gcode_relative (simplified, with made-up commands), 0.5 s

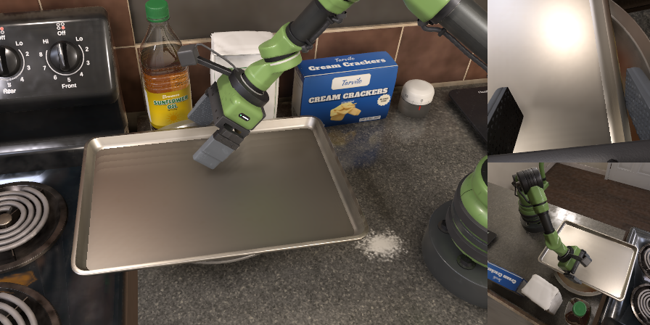R 398 -210 124, 65 2 -76, 0 -100 -3, 94. Camera 431 387 621, -12 -72 -68, -99 16 0

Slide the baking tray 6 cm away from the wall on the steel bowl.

G91 G1 X0.0 Y10.0 Z0.1
